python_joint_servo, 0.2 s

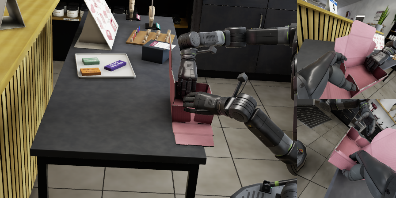R joints 87 1 -77 66 101 -71 -50, 481 148 823, 0 2 -100, -34 94 2, 7, tips 16 42 123, 22 64 124, 4 64 124, -13 65 121, -27 64 109. L joints -5 35 50 123 92 -74 24, 386 370 905, 30 -78 -56, -95 -24 -18, 86, tips 14 4 125, 21 -98 126, 4 -97 125, -12 -99 122, -28 -97 106. Torso joints 180. Base. Camera 121 1846 1614, 27 -86 -43, -94 -33 7
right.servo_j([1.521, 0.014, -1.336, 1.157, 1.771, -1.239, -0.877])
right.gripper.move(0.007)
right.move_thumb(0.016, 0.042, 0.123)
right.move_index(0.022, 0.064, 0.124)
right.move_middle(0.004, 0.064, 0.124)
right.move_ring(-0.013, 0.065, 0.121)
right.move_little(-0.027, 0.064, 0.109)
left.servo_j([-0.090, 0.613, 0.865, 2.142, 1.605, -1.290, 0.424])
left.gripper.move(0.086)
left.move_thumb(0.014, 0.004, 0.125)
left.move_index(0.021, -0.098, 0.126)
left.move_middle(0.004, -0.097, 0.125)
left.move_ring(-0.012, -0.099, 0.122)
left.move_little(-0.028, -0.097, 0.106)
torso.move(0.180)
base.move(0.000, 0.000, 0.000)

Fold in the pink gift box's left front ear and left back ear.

right.servo_j([1.502, 0.007, -1.357, 1.143, 1.755, -1.232, -0.883])
right.gripper.move(0.000)
right.move_thumb(0.021, 0.077, 0.102)
right.move_index(0.020, 0.046, 0.118)
right.move_middle(0.004, 0.056, 0.121)
right.move_ring(-0.013, 0.063, 0.120)
right.move_little(-0.027, 0.063, 0.108)
left.servo_j([-0.015, 0.555, 0.791, 2.061, 1.682, -1.245, 0.357])
left.move_thumb(0.015, 0.003, 0.125)
left.move_index(0.021, -0.097, 0.126)
left.move_little(-0.028, -0.098, 0.106)
torso.move(0.179)
